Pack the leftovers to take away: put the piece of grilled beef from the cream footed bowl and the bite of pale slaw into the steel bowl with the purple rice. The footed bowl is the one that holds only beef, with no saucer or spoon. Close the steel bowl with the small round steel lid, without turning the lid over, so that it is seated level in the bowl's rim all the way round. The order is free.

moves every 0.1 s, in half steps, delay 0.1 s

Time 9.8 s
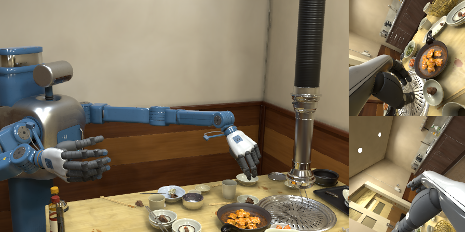C514 R441600537595482525526501403136t521484675i530648677m506649678r482650673l460647646e275652574 L584671655540592500478510597033t522461677i533407678m509407678r486443594l470445585e479630763

R497538505e506548499 L498538502e495544481
R496532503e506540499 L496532503e493538481
R496524503e508534497 L497522505e493532481
R497514505e508526497 L497514505e495526481
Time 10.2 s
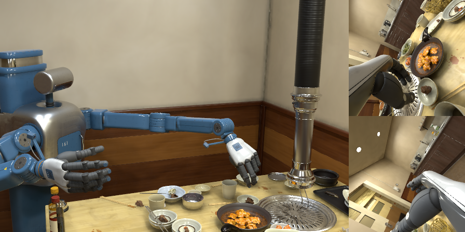C514 R441609537595482525526501403136t521484675i530648677m506649678r482650673l460647646e275661574 L584679655540592500478510597033t522461677i533407678m509407678r486443594l470445585e479639763

R497504505e506514499 Le493514481
Re506506499 L496500503
hold
R496500503
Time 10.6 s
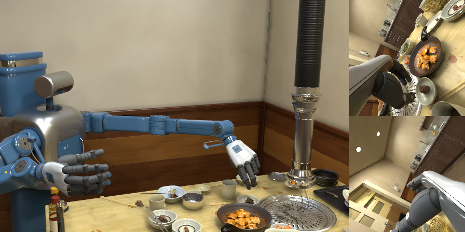C514 R441611537595482525526501403136t521484675i530648677m506649678r482650673l460647646e276663574 L584681655540592500478510597033t522461677i533407678m509407678r486443594l470445585e479642763

hold
hold
L499510504500506498500
L500528502500512498500
